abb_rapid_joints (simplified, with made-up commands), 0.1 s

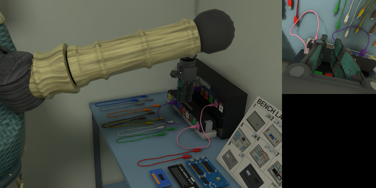R joints 115 52 46 97 104 66 -107, 769 -387 178, 0 0 -100, 61 79 0, 19. Torso joints 777. Base. Camera -471 -927 862, 76 47 -45, 53 -85 2
MoveAbsJ [115.4,52.0,46.1,96.7,103.6,65.6,-106.6], v10, fine, tool0;
g_MoveTo 19.0;
Set_torso [777.0];
Set_base [0.0,0.0,0.0];

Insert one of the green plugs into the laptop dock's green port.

MoveAbsJ [115.4,51.7,46.1,98.3,103.4,65.1,-104.8], v150, fine, tool0;
